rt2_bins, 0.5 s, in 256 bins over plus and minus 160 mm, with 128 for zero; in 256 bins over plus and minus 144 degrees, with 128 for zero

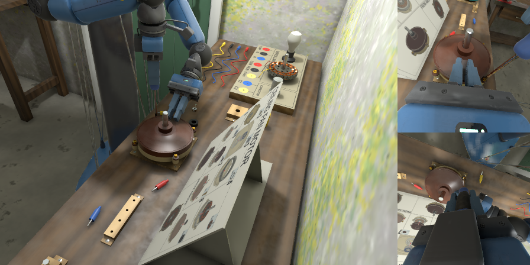R 323 43 992, 0 0 -100, -96 29 0, 30. L 371 85 883, 62 -61 -49, -70 -71 0, 13. Base. Camera 997 -141 1395, -68 34 -65, 39 92 8

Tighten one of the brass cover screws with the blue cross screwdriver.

0 130 129 129 128 128 182 255 128 128 128 128 128 128 220 128 128 128
